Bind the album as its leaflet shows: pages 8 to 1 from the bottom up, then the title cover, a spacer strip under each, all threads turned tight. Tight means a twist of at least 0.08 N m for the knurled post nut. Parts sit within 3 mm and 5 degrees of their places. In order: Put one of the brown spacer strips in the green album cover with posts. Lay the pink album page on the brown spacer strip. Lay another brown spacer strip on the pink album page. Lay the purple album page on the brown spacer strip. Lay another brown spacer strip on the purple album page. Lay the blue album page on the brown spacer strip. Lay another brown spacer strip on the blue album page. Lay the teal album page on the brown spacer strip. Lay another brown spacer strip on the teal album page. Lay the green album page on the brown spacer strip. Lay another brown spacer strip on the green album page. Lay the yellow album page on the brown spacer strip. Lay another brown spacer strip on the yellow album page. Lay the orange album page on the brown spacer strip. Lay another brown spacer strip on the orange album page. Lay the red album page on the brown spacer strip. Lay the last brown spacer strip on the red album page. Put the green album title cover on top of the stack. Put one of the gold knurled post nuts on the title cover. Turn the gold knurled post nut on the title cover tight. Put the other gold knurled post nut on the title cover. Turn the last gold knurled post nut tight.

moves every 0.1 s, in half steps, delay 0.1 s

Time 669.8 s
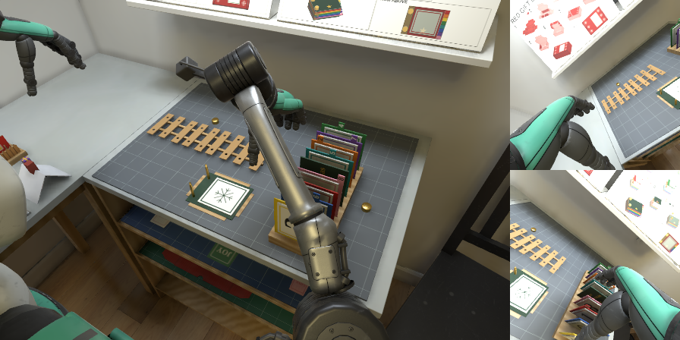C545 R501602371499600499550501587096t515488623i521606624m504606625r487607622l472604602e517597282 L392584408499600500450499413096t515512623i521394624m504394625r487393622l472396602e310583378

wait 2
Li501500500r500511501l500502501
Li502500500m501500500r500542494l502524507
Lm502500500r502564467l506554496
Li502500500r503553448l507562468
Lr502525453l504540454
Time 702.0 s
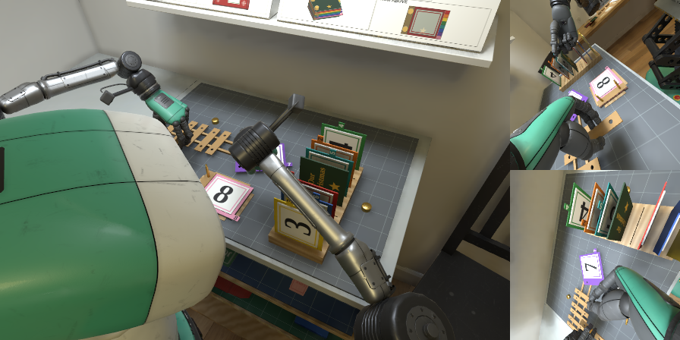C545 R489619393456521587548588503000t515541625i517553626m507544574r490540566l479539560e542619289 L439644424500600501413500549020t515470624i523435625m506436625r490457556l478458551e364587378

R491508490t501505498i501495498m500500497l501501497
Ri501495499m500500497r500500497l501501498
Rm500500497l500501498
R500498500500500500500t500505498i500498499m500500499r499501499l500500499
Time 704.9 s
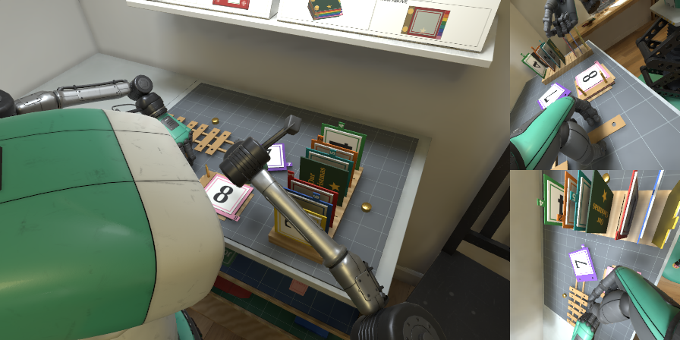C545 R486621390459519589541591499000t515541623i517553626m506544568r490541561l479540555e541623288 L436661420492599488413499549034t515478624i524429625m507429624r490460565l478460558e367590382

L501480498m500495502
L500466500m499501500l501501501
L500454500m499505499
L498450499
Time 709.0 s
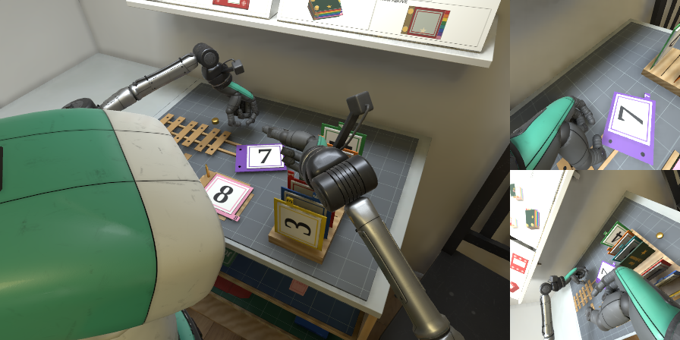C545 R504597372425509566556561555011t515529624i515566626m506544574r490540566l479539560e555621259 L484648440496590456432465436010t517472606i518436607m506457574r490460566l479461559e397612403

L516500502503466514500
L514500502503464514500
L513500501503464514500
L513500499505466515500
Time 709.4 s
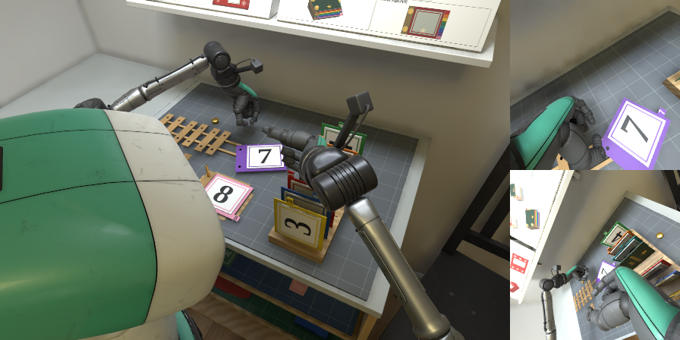C545 R504597372425509566556561555011t515529624i515566626m506544574r490540566l479539560e555621259 L487648441498590457455461420010t518471606i518436608m506457574r490460566l479461559e402613405

L513502499505466515500
L514506497503466514500e530498506
L513514495503466514500
L510518491503468514500
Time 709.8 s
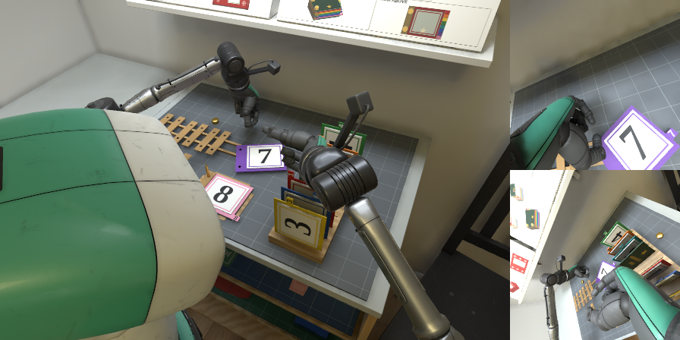C545 R504597372425509566556561555011t515529624i515566626m506544574r490540566l479539560e555621259 L490649441499591459481459411009t518471606i518436608m506457574r490460566l479461559e408613406

L508530486502474512500
L505532487501482507500
L502524490500492504500
L500512494
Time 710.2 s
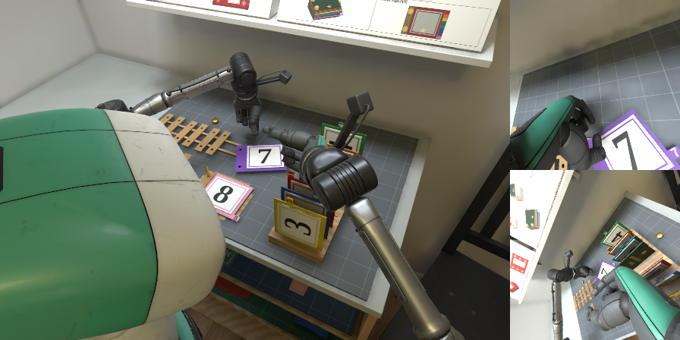C545 R504597372425509566556561555011t515529624i515566626m506544574r490540566l479539560e555621259 L492655439500592460499460408009t518471606i518436608m506457574r490460566l479461559e412615406

hold
hold
hold
L499510497502498501500
L498520495
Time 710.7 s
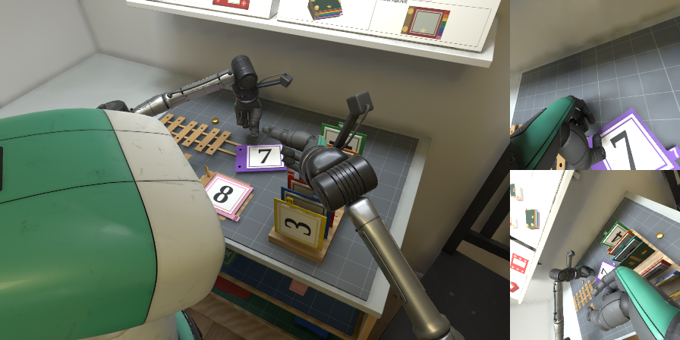C545 R504597372425509566556561555011t515529624i515566626m506544574r490540566l479539560e555621259 L492656438499592460499460408009t518471606i518436608m506457574r490460566l479461559e412615406

L498528490
L498528488
L500526489
L501518492
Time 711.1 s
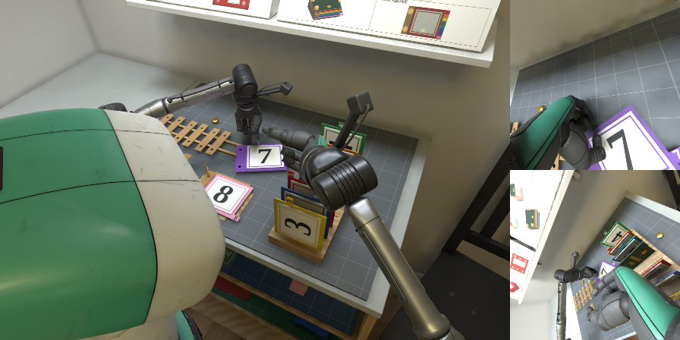C545 R504597372425509566556561555011t515529624i515566626m506544574r490540566l479539560e555621259 L491661436499592461500461408009t518471606i518436608m506457574r490460566l479461559e411617406

L500512494
L498510495500500500500
hold
Lt500495500i500505500
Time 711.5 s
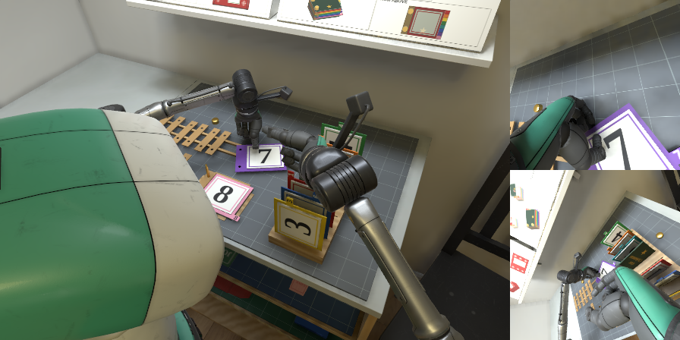C545 R504597371425509566556561555011t515529624i515566626m506544574r490540566l479539560e555621259 L492663436500593462500462407010t518471606i518436608m506457574r490460566l479461559e410617406

L500508496
hold
Li501505500
Li501505500
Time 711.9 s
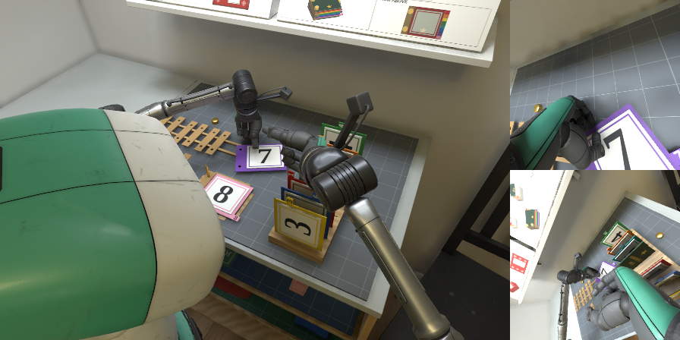C545 R504597371425509566556561555011t515529624i515566626m506544574r490540566l479539560e555621259 L492663436500593462500462407004t518467606i518438608m506457574r490460566l479461559e410617406

Lt500499500
Lt500498500i499500500
Lt500497501i500499500
hold
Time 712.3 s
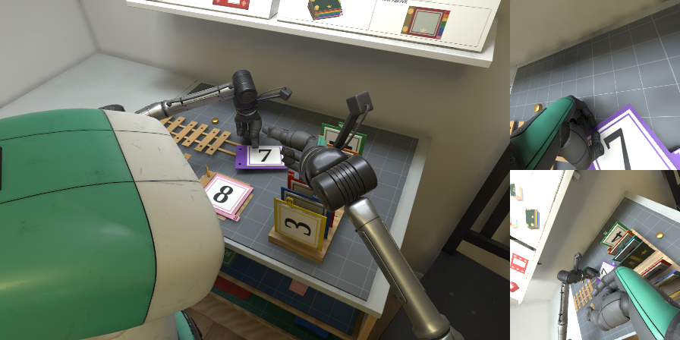C545 R504597371425509566556561555011t515529624i515566626m506544574r490540566l479539560e555621259 L492663436500592462500462408001t517465606i518441608m506457574r490460566l479461559e410617406

Lt500497501
hold
hold
Lt500498500
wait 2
Lt500503500
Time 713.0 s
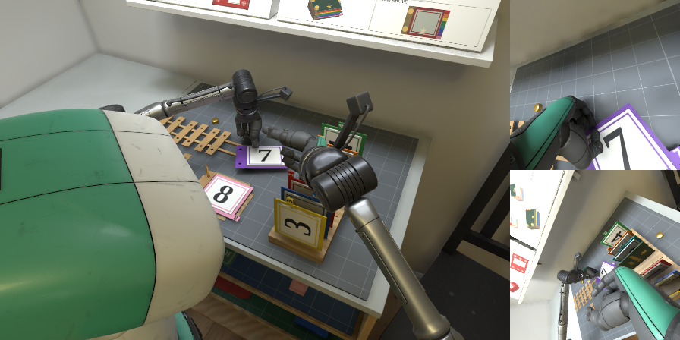C545 R504597371425509566556561555011t515529624i515566626m506544574r490540566l479539560e555621259 L492663435500592462500462408000t517462606i518440608m506457574r490460566l479461559e410617406

Lt500501499i500503498m500500499r500500499
Lt501498498i501506497m500500497r500500497l501500498
Lt501495498i501507497
Lm500500497r500500497l501499497
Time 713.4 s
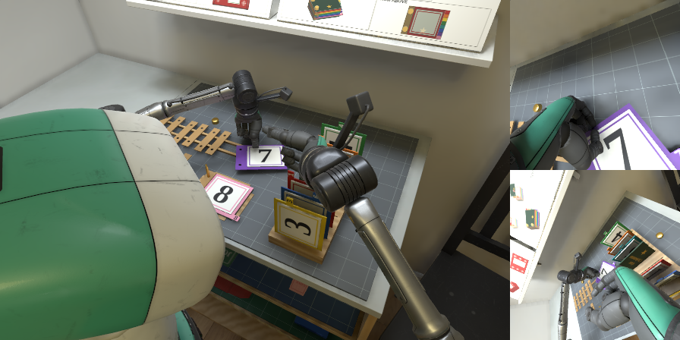C545 R504597372425509566556561555011t515529624i515566626m506544574r490540566l479539560e555621259 L492664435500592462500462408000t518462604i519443606m506457573r490460565l479461558e410618406

Lm500500497r500500497
L501498498t500498500m500500497r500500497l500500498
L501494498t500497500i500502500m500500497r500500497l500500498
L501490498i500503500m500500497r500500497l500500498
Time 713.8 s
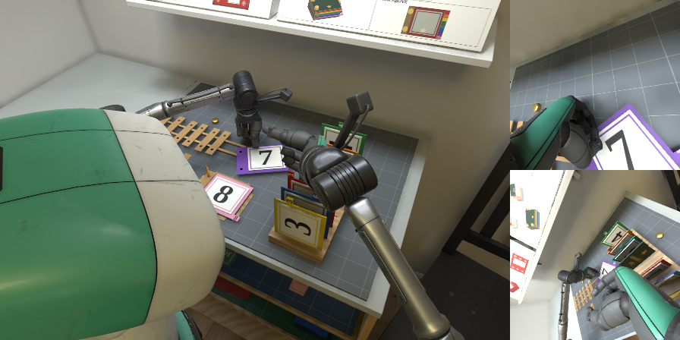C545 R504597372425509566556561555011t515529624i515566626m506544574r490540566l479539560e555621259 L492664435499592461500461408000t518459604i519446605m506457569r490460561l479460555e410618406

L501486498t500497499m500500497l500499498
L500482500502500501500t499501502i499499502m500500507r500500506l500501505
L502478501t500502502
L503484499t500499500i500501500m500500506r499499505l500501504
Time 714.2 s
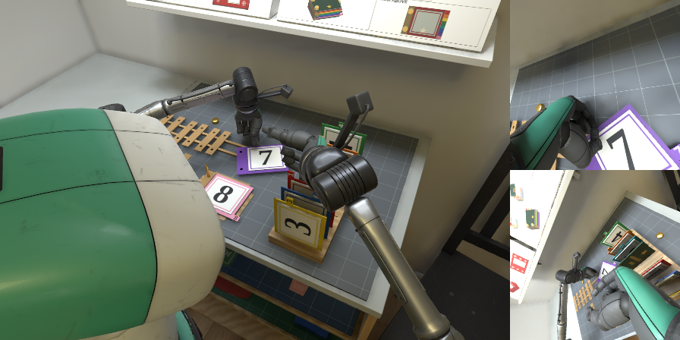C545 R504597371425509566556561555011t515529624i515566626m506544574r490540566l479539560e555621259 L492660435499592462500462408000t518459606i519446608m506457572r491460564l479461558e411617406

Lt501495497i501505497m500499498r499499498l500499499
Lt501493496i502507496m500500497r500500497l501500497
Li501506497r500500498l501500498
L500488494504500500500t500497498i500503498
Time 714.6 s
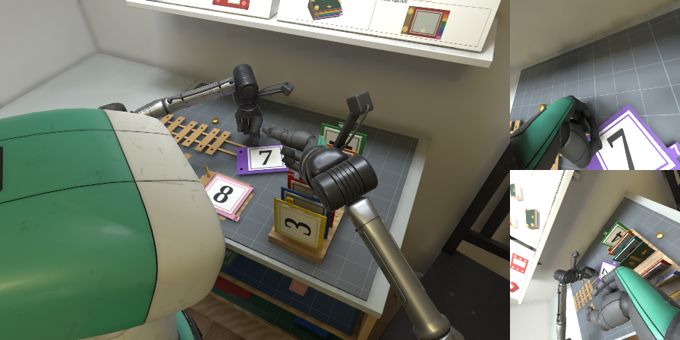C545 R504597372425509566556561555011t515529624i515566626m506544574r490540566l479539560e555621259 L492659435499592462500462408000t518458605i520447606m506457571r490460563l479461556e411617406

L501474483513498501500t500502500i500498500m500500502r500500502l500500502
L502466470523496501500t500507501i499493501
L504468458532496500500t500508501i499493501m500500502r500500502
L505472452537496500500m500500502r500500502l500500502
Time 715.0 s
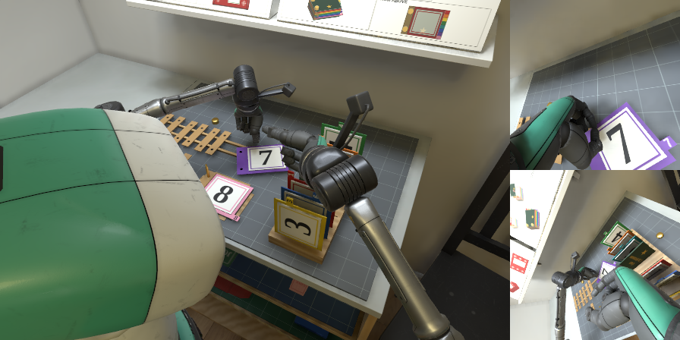C545 R504597372425509566556561555011t515529624i515566626m506544574r490540566l479539560e555621259 L492654431499596474502474404000t518462605i519444607m506457572r490460564l479461558e410616406

L505476452539496501500
L503484462530496502500
L502490475520498500500
L501496487
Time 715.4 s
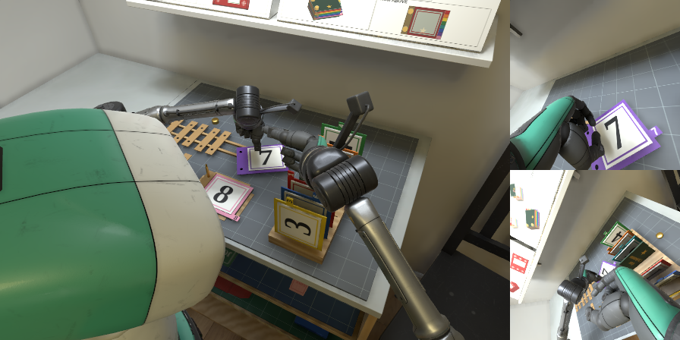C545 R504597371425509566556561555011t515529624i515566626m506544574r490540566l479539560e555621259 L493650423500600498505498400003t518466606i518440607m506457574r490460566l479461560e411616406

L500498496502500501500t500499500
hold
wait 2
L500500500t500503503i499495503m500499502
Lt499518514i498477510m499493516r500500507l501501503
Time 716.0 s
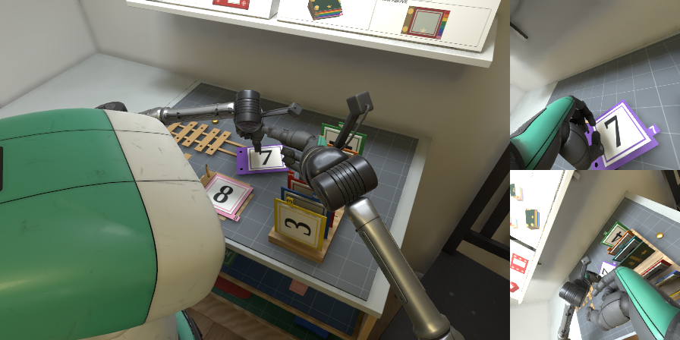C545 R504597372425509566556561555011t515529624i515566626m506544574r490540566l479539560e555621259 L493650422500600500505500400002t518466606i518440607m506457574r490460566l479461560e411616406

Lt499547515i498455509m497466538r498487533l500499519
Lt497560502i502439497m497429536r496447548l496473543
Lt496550490i505458493m499427519r496417533l490432535
Lt498529485i505473489m501449500r499428510l489420509
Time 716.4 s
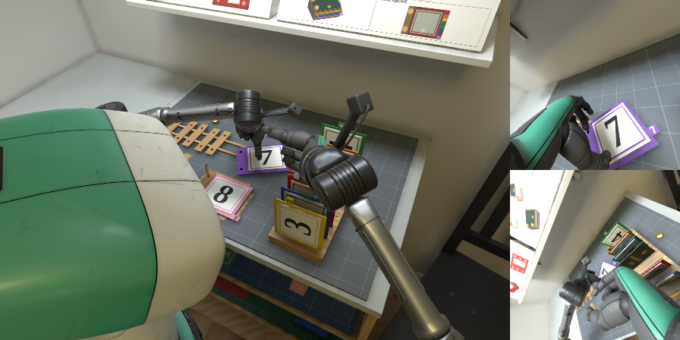C545 R504597372425509566556561555011t515529624i515566626m506544574r490540566l479539560e555621259 L493650422500600500505500400079t517506623i516397618m503428611r488449599l479460581e411616406

Lt500512490m501478495r501460493l494439483
Lt501505495m500488495r501484492l499473481
Lt501500500i500499500m500496500r501495499l502495495
L500504500t500492507i500507506m500505505r500504505l503506506
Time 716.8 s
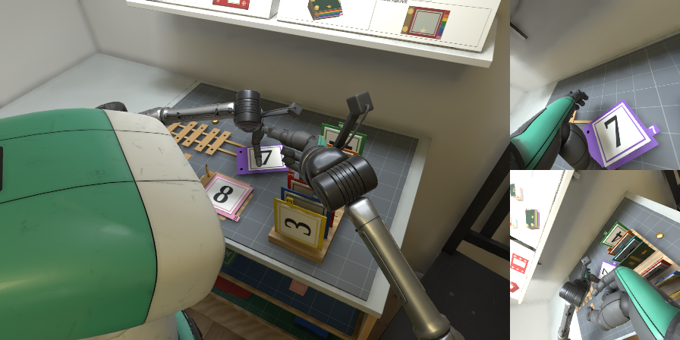C545 R504597372425509566556561555011t515529624i515566626m506544574r490540566l479539560e555621259 L493650422500600500505500400096t515535607i521371607m504374611r487376608l469379588e411616406

L500510500t500489509i500512510m500511509r500510509l503510510
L500518500t500488509i500513510m500511509r500507506l501505505
L500520500t500492505i500505504m500505504r500506504l501504504
L500522500t500497503m500501500
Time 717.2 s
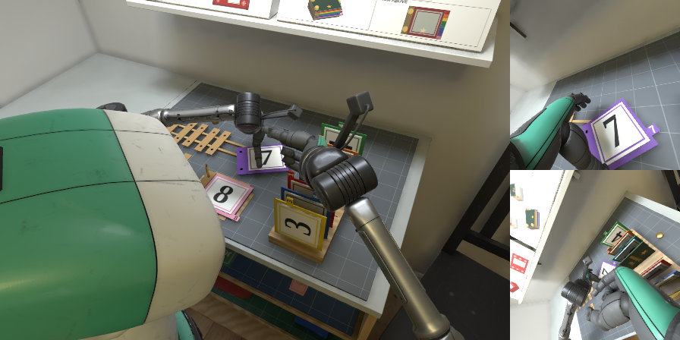C545 R504597372425509566556561555011t515529624i515566626m506544574r490540566l479539560e555621259 L493652422500600500505500400096t515526615i521380616m504381618r487381615l472385594e411617406

L500522500t500503498i500502501m500501500
L500520500t500506496i500503502
L500518500t500501499
Lt500496502i501500500
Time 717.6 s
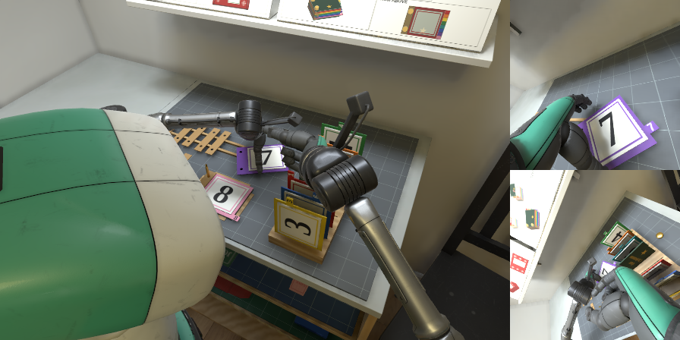C545 R504597372425509566556561555011t515529624i515566626m506544574r490540566l479539560e555621259 L494657422500600500505500400096t515525616i521384618m504384619r488384616l472387596e410618405

L501504498t500495502i500502500m500501500
Lt500499500i500501500
Lt500499500i499500500
Lt500501500i500497499m500499500
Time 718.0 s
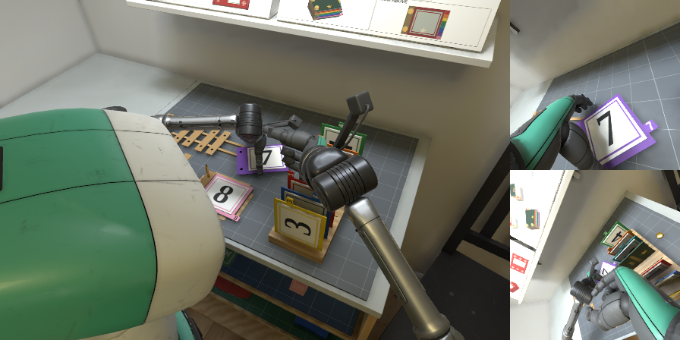C545 R504597372425509566556561555011t515529624i515566626m506544574r490540566l479539560e555621259 L494658422500600500505500400096t515522617i521386618m504385620r488384616l472387596e410618405

L500506500t500499501i500498499m500499500
L502514501t500495503i500502501m500501501
L504516500t500499500i500501501m500500501
L503514499i500501501
